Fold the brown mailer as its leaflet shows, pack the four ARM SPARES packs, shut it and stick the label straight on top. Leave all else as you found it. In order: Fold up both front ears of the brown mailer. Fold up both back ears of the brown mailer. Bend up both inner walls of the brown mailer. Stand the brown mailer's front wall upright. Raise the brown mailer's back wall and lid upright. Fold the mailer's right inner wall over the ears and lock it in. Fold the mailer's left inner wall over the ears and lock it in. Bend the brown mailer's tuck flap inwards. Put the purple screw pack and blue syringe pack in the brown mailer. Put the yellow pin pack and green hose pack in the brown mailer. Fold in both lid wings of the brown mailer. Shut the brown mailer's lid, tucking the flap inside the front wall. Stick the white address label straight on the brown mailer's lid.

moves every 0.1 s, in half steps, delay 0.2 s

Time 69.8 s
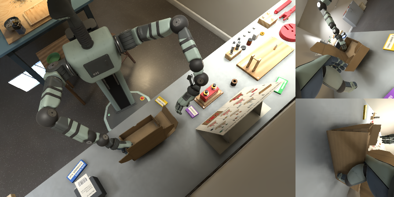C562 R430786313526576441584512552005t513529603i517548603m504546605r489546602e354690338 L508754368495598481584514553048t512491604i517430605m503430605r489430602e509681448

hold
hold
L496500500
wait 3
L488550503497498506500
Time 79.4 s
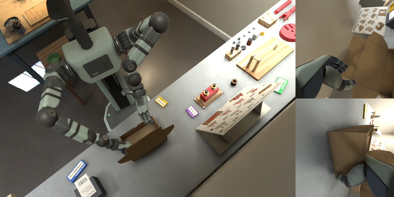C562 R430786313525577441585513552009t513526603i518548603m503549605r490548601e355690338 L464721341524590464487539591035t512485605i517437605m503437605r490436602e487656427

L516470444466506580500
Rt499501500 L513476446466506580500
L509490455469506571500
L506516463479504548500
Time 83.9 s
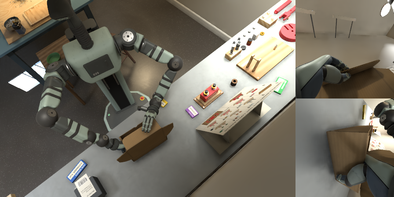C562 R430786313526577442584512552008t512525604i517547604m503546605r489545602e354690338 L458738334471515405488597519004t510464603i518450606m503445608r488441606e503732429

R499488506t501492500i500509501m500510500r500508500 L479448532530502517500t501510501i500492500m500495499r501495498
R498482504t501488500i500513501m500514500r500513500 L471452549524500514500t502513501i500490500m500494498r501497497
Rt501485500i500514501m500514500r500516500 L478470538t502515501i500489501m500494499r501497498
R500494502t500492500i501509500r500511500 L489490515504500502500t501514500i500489500m500492499r500496498
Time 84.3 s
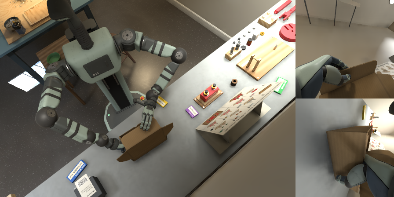C562 R430785314526577441584512553017t512522604i517552604m503551605r489549602e354689338 L456729336467531411476589539012t510469604i518447605m503442607r489438605e508721434

Rt500499500i501504500m500505500r500507500 Lt501513500i500489500m500491499r500493499
Lt501512500i500490500m500491499r500492499
Rt500503500 Li500495500m500495500
Lt500504500
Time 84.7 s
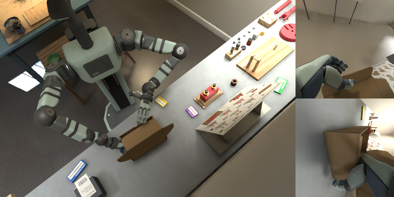C562 R430783314526576441584512553041t513510604i518565605m503565605r489564602e353688338 L453726341466535413473585544040t512486605i518433605m503433606r489433603e510718437

L498498504
R498498504 L498498504
hold
hold
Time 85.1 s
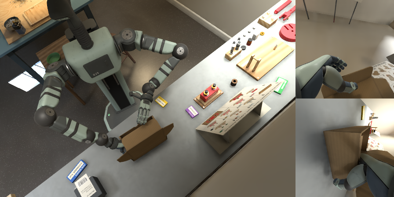C562 R430783314527576441584512553039t513513604i518565605m503565605r489566602e353688338 L453726341466535413473585544053t513493605i518428605m503428606r489427602e510718437

R491450511520504502500t499499500i500501500m500501500r500501500 L523502544503506494500t500501500i500499500
R478404520541506506500t499495500i500505500m500504500r500505500 L549506584510514483500t500504500i500495500m500496500r500496500e523462632
R453388517551504509500t500492500i500508500m500508500r500508500 L576506593517522468500t500508500i500492500m500493500r500493500
R424410508552502513500t500490500i500510500m500510500r500510500 L592514577522528460500
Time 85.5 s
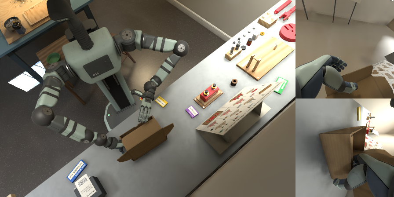C562 R429777315525581448585507552040t513513604i518566605m503566605r489566602e352685338 L456726346465538414477585547054t513494605i518428605m503428606r489427602e511717441

R400440484546500515500t500490500i500510500m500510500r500510500 L606524558528530457500
R386466469540500516500 L607534545530532457500
R379484460531516513500e429502509 L606540535533536452500
R380494462523538510500 L602548532535538448500
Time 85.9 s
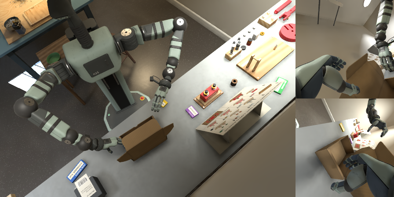C562 R413761316516596477585498552063t512502604i518578605m503577605r489578602e339673342 L475731362463560429510579561068t513501605i518421605m503421606r489420602e511707474

R380500464517556504500 L594548531537540444500
R380506464510566503500 L583548530537542444500
R382514462508570501500 L581552528541538446500
R383520460508572501500 L581560526545534451500
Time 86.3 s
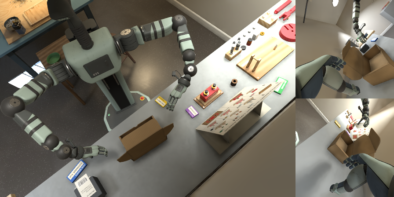C562 R389760308507599489597496525067t512499604i518579605m503579605r489580602e322673346 L497742369475586455553551568068t512501605i518420605m503421606r489420602e511704475

R385526459510572499500e421532532 L579570526542530460500
R386532461510570497500e427538534 L577580526537528468500e497472392
R386534463508568497500e437540533 L575590529526524483500
R394530467506564499500e451534529 L567590527518520496500
